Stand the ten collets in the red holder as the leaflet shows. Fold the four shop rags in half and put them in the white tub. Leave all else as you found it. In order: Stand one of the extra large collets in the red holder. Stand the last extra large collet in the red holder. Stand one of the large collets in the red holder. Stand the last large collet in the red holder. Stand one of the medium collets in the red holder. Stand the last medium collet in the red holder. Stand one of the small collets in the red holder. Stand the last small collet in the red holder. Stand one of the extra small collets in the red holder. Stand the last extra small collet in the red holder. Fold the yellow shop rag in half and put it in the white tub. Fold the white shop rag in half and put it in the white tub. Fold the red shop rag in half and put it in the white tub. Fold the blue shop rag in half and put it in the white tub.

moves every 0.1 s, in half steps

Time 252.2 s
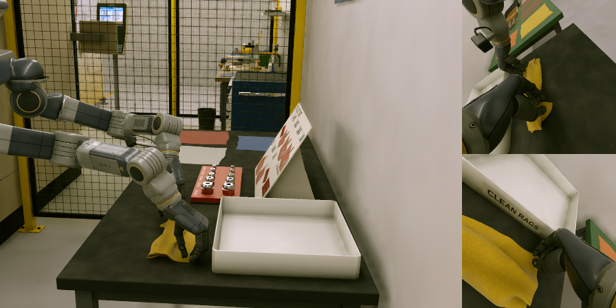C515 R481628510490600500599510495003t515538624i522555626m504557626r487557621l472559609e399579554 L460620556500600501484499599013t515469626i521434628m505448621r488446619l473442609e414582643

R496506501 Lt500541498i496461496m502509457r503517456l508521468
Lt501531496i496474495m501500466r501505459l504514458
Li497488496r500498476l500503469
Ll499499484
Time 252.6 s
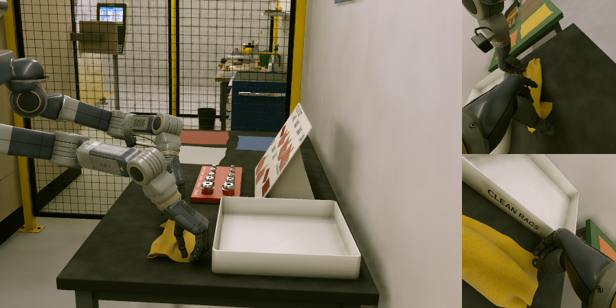C515 R481629510490600500599510495004t515538624i522556625m504557625r487557621l472559609e398579554 L460620556500600501484499599069t515510624i516395624m506457576r490461571l479462566e414582643

Lr500500498l500500496
Lr500500498l501500498
Lr500500498l500500498
Lr500500498
Rm501502501 Ll500500499
Lr500499499l500499499
hold
Ri499500500 Lr500499499
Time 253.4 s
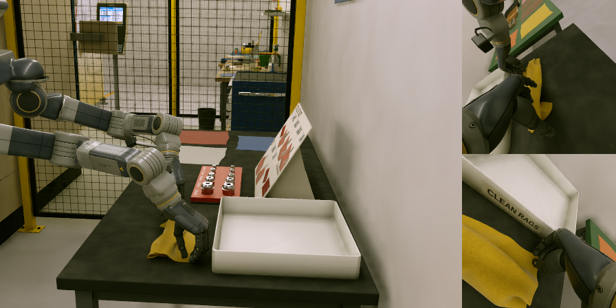C515 R481629510490600500599510495004t515538624i521556625m505557625r487557621l472559609e398579554 L460620556500600501484499599072t515512623i516395623m506456575r490460566l479461560e414582643

hold
hold
Rm499501501
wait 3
Ri500500501m500501502
hold
hold
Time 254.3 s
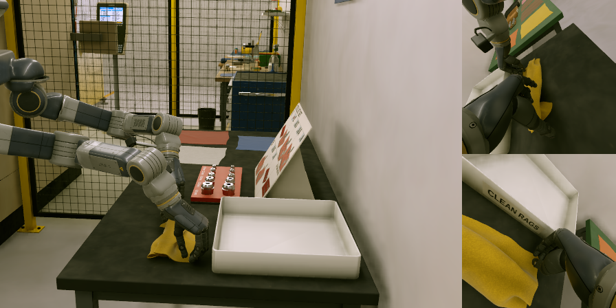C515 R481628510491600500599509495004t515538624i521556626m504556626r487557621l472559609e398579554 L460620556500600501484499599072t515512623i516395623m506456575r490460566l479461560e414582643

Ri501501500
hold
Rm501502501
hold
hold
Rm500502500
hold
hold
Ri499500500
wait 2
Rm500501501
hold
Ri500499499m499500501
hold
Ri501499500
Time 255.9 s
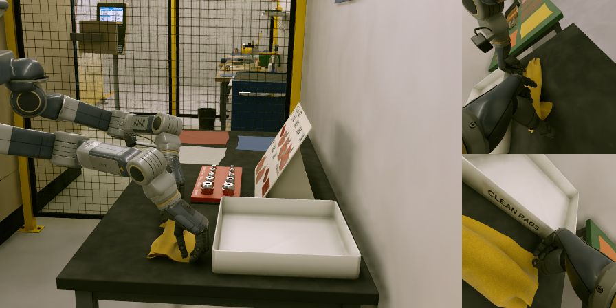C515 R481629510490600500599510495003t515538624i520555625m504556625r487557621l472559609e398579554 L460620556500600501484499599072t515512623i516395623m506456575r490460566l479461560e414582643

Ri501501500
hold
Ri500501500
Rm501501501 Lt500492501i500508502
L498502499t500484501i500518502
L498506499t500485501i500517502
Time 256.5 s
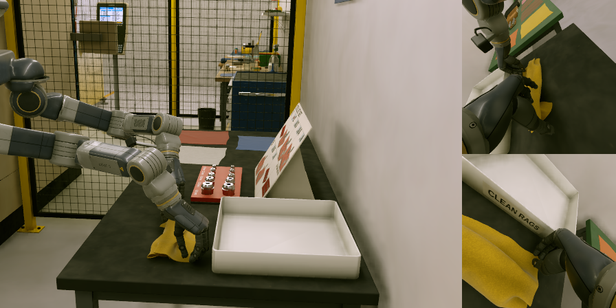C515 R481629510490600500599510495004t515538624i521557625m504557625r487557621l472559609e398579554 L460620556500600501484499599060t515504624i516403625m506456575r490460566l479461560e414582643

L500510500t499488500i499512500
L499512502t499487500i499511500
Rm500500501 L499514502t500487500i500510500
L500514500t500494500i500503500
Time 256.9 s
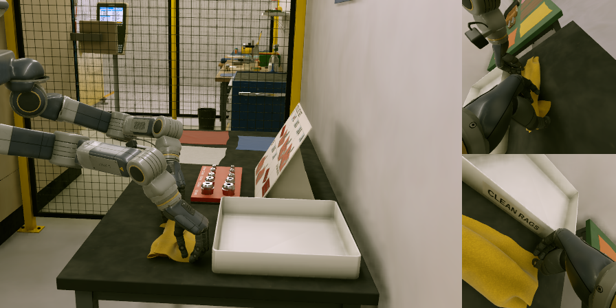C515 R481629510490600500599510495004t515538624i521557625m504557625r487557621l472559609e398579554 L460623557500600501484499599035t515487624i515420626m506456575r490460566l479461560e413583643

L500514500t501483498i501515498m500500497r500500498l500500498
L500514500t500498500i500503500m500500499r499500500l501500500
L500514500t501488498i501515497m500500499r500500499l500500499
Rm499501500 L499512498t500506501i500495501m500500502r500500501l500500501
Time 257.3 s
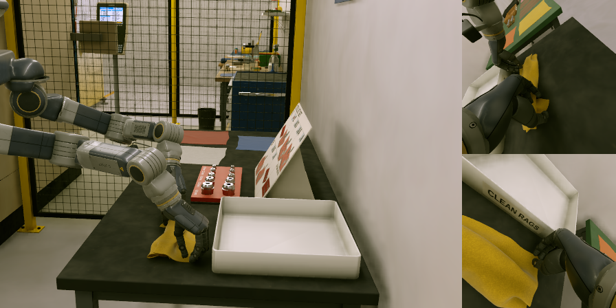C515 R481629510491600500599509495004t515538624i521557625m504556626r487557621l472559609e398579554 L461626557500600501484499599021t515478624i515428625m506456573r490460566l479461559e413585643

L499508498
L498506499i499492501m500500501
hold
Ri500499500m500500501
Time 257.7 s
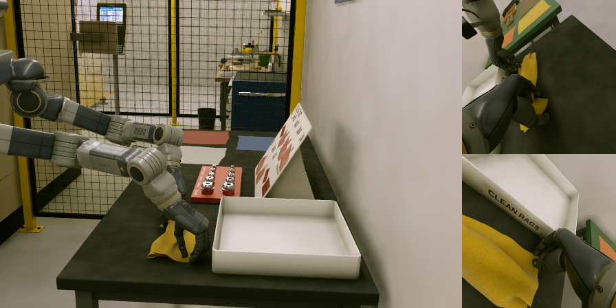C515 R481629510490600500599510495004t515538624i521557625m504557625r487557621l472559609e398579554 L461628557500600501484499599028t515483625i515424625m506456574r490460566l478461560e412586643

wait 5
Lt500493500i500505500
Rm501500501 L498502499
Lt500493500i500505500
Lt500495500i500505500
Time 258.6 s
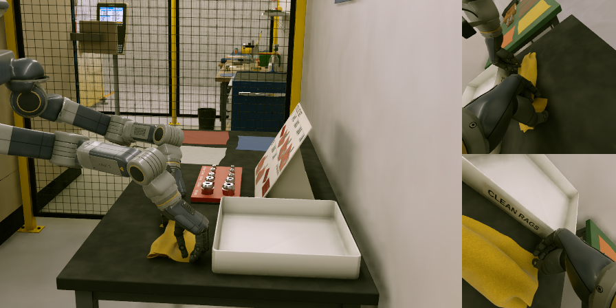C515 R481629510491600500599509495004t515538624i521556625m504556625r487557621l472559609e398579554 L461628557500600501484499599020t515477625i515428625m506457574r490460566l478461560e412586643

Lt500495500i500505500
Lt500495500i500505500
Lt500495500i500505500
Lt500495500i500505500
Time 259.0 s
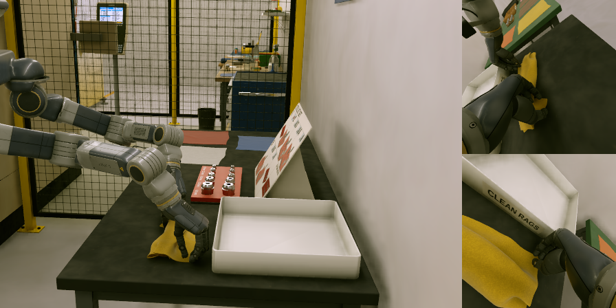C515 R481629510491600500599509495004t515538624i521556625m505556626r487557621l472559609e398579554 L461628557500600501484499599011t515471625i515433625m506457574r490460566l478461560e412586643

Rm499500500 Lt500495500i500505500
Lt499495500i500505500
Lt500495500i501505500
Lt500494500i501506500
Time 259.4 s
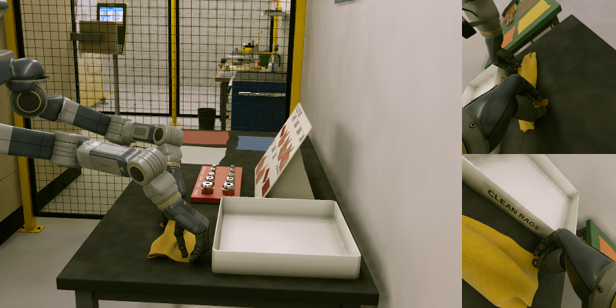C515 R481629510490600500599510495004t515538624i521556625m504556625r487557621l472559609e398579554 L461628557500600501484499599003t515465625i516439626m506457574r490460566l478461560e412586643

Lt500494500i501506500
Lt500494500i500506500
Lt500493499i501506499
Lt500493499i501506499
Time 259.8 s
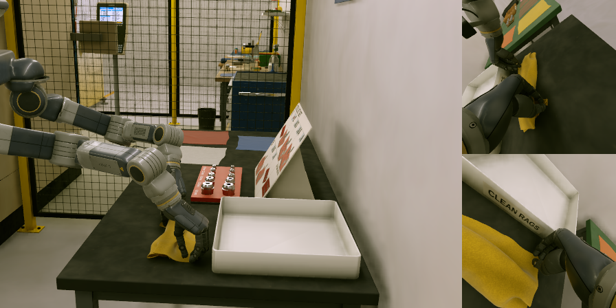C515 R481629510490600500599510495004t515538624i521556625m504557625r487557621l472559609e398579554 L461628557500600501484499599000t515460625i516445626m506457574r490460566l478461560e412586643

Rm501500501 Li501507499
Lt500498499
Li501508498
L499500498t501482494i502516494m500500499r500500499l501500499
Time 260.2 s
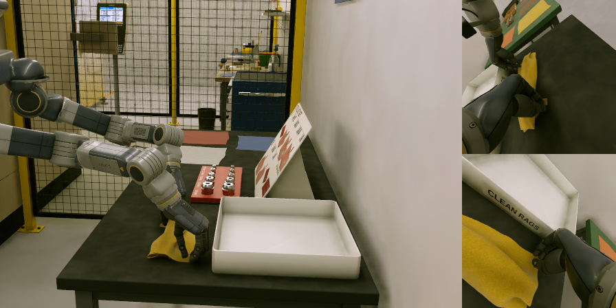C515 R481629510491600500599509495004t515538624i521556625m504556625r487557621l472559609e398579554 L461628557500600501484499599000t515462626i517448626m506457574r490460566l478461560e412586643

Lt503467486i505528486m500500497r500500497l501500497
Lt506456476i509537476
Lm500500497r500500497l501500497
Lt507459478i508535477m500500497r500500497l501500497
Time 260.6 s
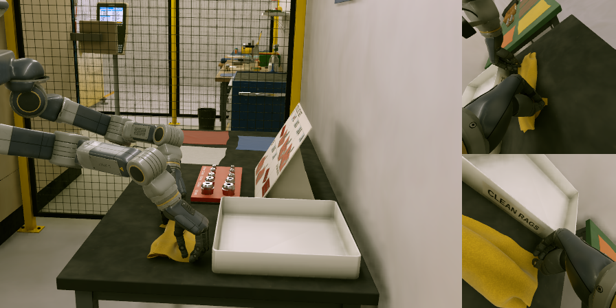C515 R481629510491600500599509495004t515538624i521556625m504556625r487557621l472559609e398579554 L461628557500600501484499599000t508449621i519462620m506456571r490460563l479461557e412586643

Rm499500500 Lt511469482i505523483m500500497
Lt511473485i504518487m500500497r500500497l500500498
Lm500500497r500500497l500500498
Lm500500497l500499498
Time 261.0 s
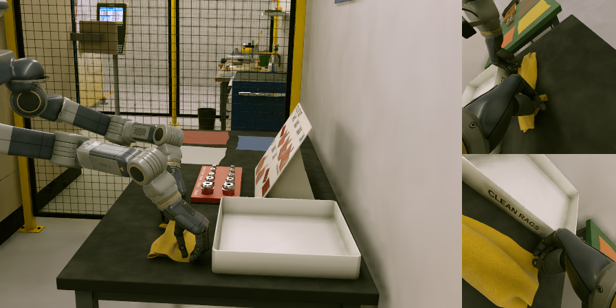C515 R481629510490600500599510495004t515538624i521556625m504556625r487557621l472559609e398579554 L461628557500600501484499599000t508445620i520465619m506453569r490460560l479461554e412586643

Ri500501500 L496494499m500500497r500499498l500499498
L492488500i504520485m500500497r500499498
L489482503i505520485l500499499
L486476505r499499499l500499499e501486511
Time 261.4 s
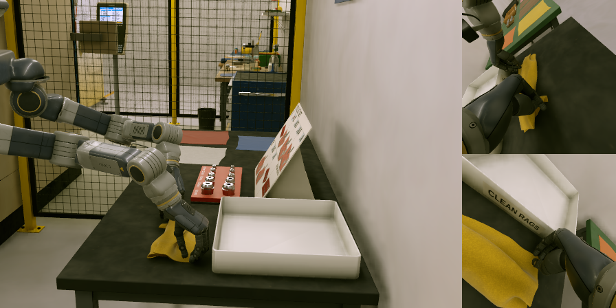C515 R481629510490600500599510495004t515538624i521556625m504556625r487557621l472559609e398579554 L460626557500600501484499599000t508444620i520465619m506452568r491459557l479460552e412586644

Rm501500501 L484474504
L485474502r499499499l500499499
L485474502r500498499
L486476505t510483490i503512492m500500497r500499498l500499499
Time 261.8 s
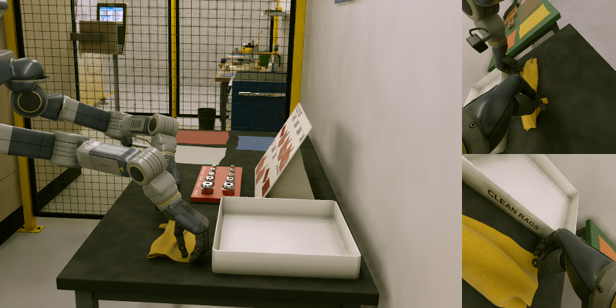C515 R481629510490600500599509495004t515538624i521557625m504557625r487557621l472559609e398579554 L457621558500600501484499599000t508444619i520465619m506452568r490458556l478458551e412583646

L486478505t509491494i502505497r500499498l500499498
L487478503t508498498i501498501r500499498
L489482501t507507502i500491505m500500497r500499498l500499498
L492488500t505510504i499488505m500501499r500499500l500500501
